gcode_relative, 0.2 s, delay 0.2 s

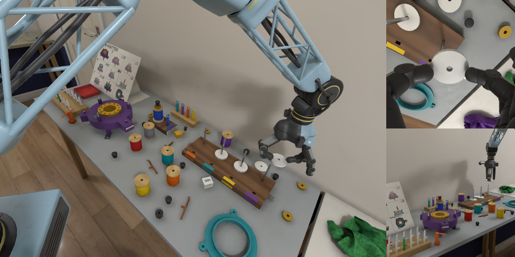R 247 -751 167, 0 -2 -100, -38 -92 2, 44, tips 0 -36 159, 30 95 176, 0 31 160, -30 95 176. Base. Camera -113 -321 645, 75 -22 -63, -22 -97 8

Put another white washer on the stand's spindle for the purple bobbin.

G91 G1 X0.4 Y0.6 Z-5.2 A-0.3 B0.0 C-0.4 S29.0
